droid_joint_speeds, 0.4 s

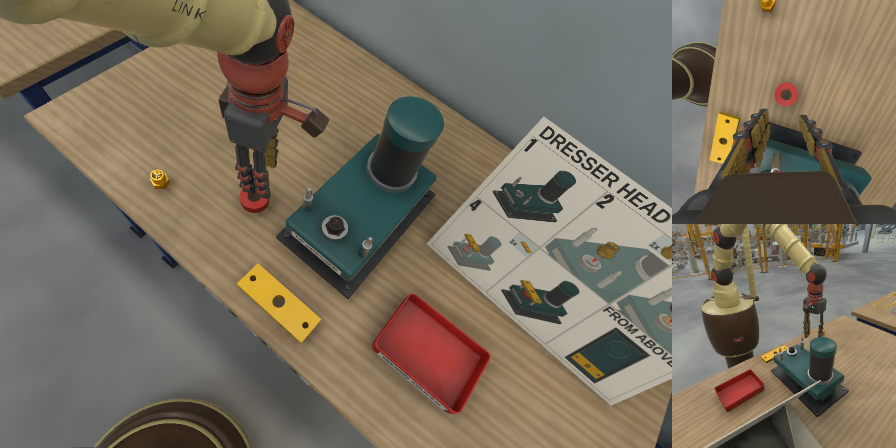R joints -29 25 26 80 0 48 -96, 592 315 988, 1 1 -100, 82 57 1, 49. Torso joints 262. Camera 424 10 1514, 36 27 -89, 79 -60 13

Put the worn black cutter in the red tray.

[0.25, -0.17, -0.07, 0.05, 0.01, 0.19, 0.43, 0.67, 0.000]
